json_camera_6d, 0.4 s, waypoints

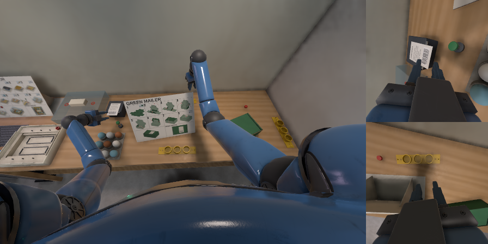R 61 -231 802, -6 35 93, 91 -36 19, 30. L -533 -47 842, 20 -23 95, 1 97 23, 30. Base. Camera 809, 0 -53 -85
{"right": {"position": [0.061, -0.231, 0.802], "rotation": [-0.403, -0.863, 0.304, 0.913, -0.359, 0.193], "gripper": 0.030}, "left": {"position": [-0.533, -0.047, 0.842], "rotation": [0.980, 0.032, -0.199, 0.015, 0.974, 0.228], "gripper": 0.030}, "base": [0.000, 0.000, 0.000]}

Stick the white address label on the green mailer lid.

{"right": {"position": [0.061, -0.230, 0.802], "rotation": [-0.403, -0.863, 0.304, 0.913, -0.359, 0.193], "gripper": 0.030}, "left": {"position": [-0.523, -0.062, 0.886], "rotation": [0.982, 0.020, -0.188, 0.023, 0.974, 0.227], "gripper": 0.030}, "base": [0.000, 0.000, 0.000]}
